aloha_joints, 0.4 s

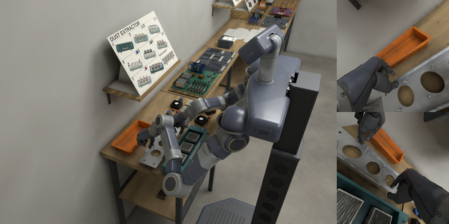R joints 28 41 -84 113 7 -101 60, 424 -59 46, 0 -10 -99, 100 0 0, 4, tips 15 33 125, 15 61 126, 7 43 74, -10 40 66, -21 39 60. L joints 37 45 -75 100 19 -83 47, 521 112 45, 0 0 -100, -100 1 0, 6, tips 15 -32 124, 15 -63 125, 6 -43 75, -10 -40 66, -21 -39 60. Torso joints 550. Base. Camera -69 1030 1064, 36 -72 -59, -90 -45 -1
[0.646, 0.794, -1.309, 1.753, 0.331, -1.446, 0.820, 0.07, 0.015, -0.032, 0.124, 0.015, -0.063, 0.125, 0.006, -0.043, 0.075, -0.010, -0.040, 0.066, -0.021, -0.039, 0.060, 0.496, 0.712, -1.467, 1.974, 0.114, -1.766, 1.051, 0.04, 0.015, 0.033, 0.125, 0.015, 0.061, 0.126, 0.007, 0.043, 0.074, -0.010, 0.040, 0.066, -0.021, 0.039, 0.060, 0.550, 0.000, 0.000, 0.000]

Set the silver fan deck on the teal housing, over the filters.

[0.665, 0.753, -1.341, 1.726, 0.291, -1.394, 0.817, 0.00, 0.015, -0.039, 0.124, 0.016, -0.056, 0.125, 0.006, -0.043, 0.075, -0.010, -0.040, 0.067, -0.021, -0.039, 0.060, 0.530, 0.688, -1.525, 1.941, 0.085, -1.711, 1.070, 0.00, 0.015, 0.041, 0.124, 0.017, 0.052, 0.126, 0.007, 0.043, 0.074, -0.010, 0.040, 0.066, -0.021, 0.039, 0.060, 0.550, 0.000, 0.000, 0.000]
